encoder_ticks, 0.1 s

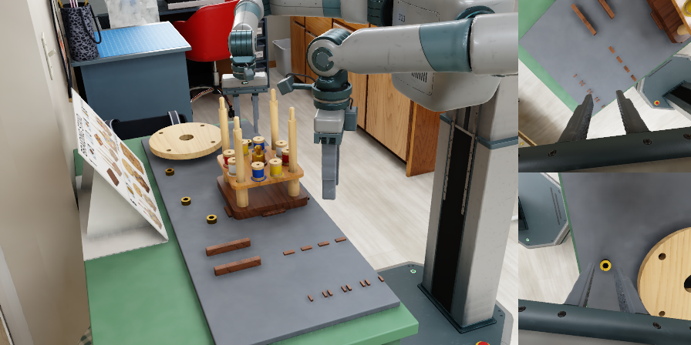R joints 88 54 -98 122 -96 82 -6, 504 -269 70, 0 0 -100, 96 -27 0, 38. L joints 126 59 -124 115 -75 81 18, 525 366 213, 0 0 -100, -51 -86 0, 45. Torso joints 736. Base. Camera 917 1204 749, -25 -84 -48, -95 31 -5
3051,2663,931,3438,951,2986,1985,38,3479,2725,639,3352,1192,2970,2250,45,736,0,0,2048

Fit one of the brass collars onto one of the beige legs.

3027,2658,923,3426,926,2969,1981,38,3479,2725,639,3351,1193,2970,2250,45,736,0,0,2048
